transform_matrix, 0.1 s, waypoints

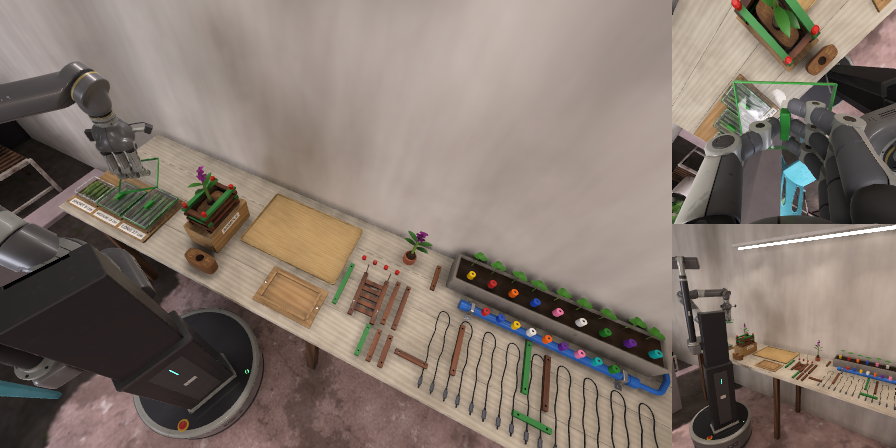R 302 -261 417, 0 2 -100, -89 46 0, 10, tips 0 -16 176, 30 13 177, 0 17 178, -30 14 177. Base. Camera -623 -224 1139, 40 -43 -81, -67 -74 6
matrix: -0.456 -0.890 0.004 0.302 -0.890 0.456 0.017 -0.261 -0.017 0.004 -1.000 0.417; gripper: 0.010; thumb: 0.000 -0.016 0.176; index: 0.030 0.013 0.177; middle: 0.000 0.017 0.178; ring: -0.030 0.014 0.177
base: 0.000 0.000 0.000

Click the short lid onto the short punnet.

matrix: -0.402 -0.915 0.019 0.335 -0.915 0.402 0.018 -0.251 -0.024 -0.010 -1.000 0.401; gripper: 0.000; thumb: 0.000 -0.013 0.175; index: 0.030 0.013 0.176; middle: 0.000 0.011 0.176; ring: -0.030 0.013 0.177
base: 0.000 0.000 -0.001
